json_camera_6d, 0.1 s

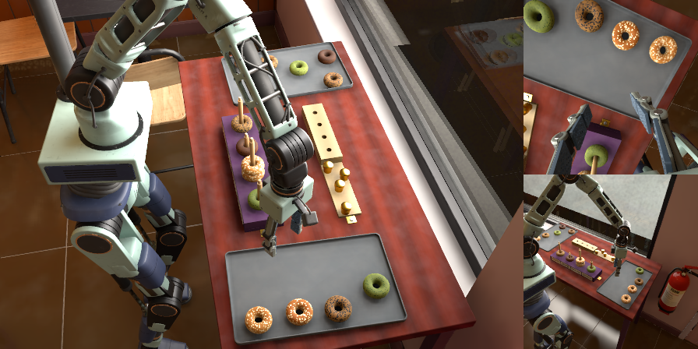R 48 135 1171, 0 64 77, -70 55 -46, 70. Base. Camera 1113, -1 -64 -76
{"arm": {"position": [0.048, 0.135, 1.171], "rotation": [0.717, 0.539, -0.442, -0.697, 0.553, -0.457], "gripper": 0.070}, "base": [0.000, 0.000, 0.000]}

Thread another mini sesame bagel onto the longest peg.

{"arm": {"position": [0.062, 0.183, 1.151], "rotation": [0.700, 0.544, -0.463, -0.714, 0.539, -0.446], "gripper": 0.070}, "base": [0.000, 0.000, 0.000]}
